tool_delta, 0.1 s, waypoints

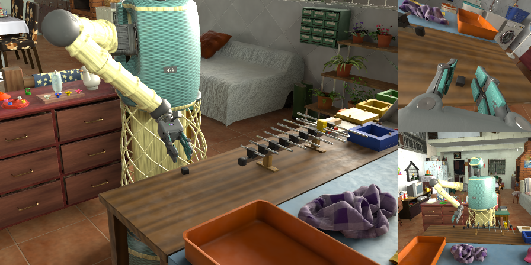R -62 636 1408, 39 44 -81, -90 1 -43, 44. Base. Camera 706, 0 37 93, 100 0 0

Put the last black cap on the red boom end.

R489500525 B500500500
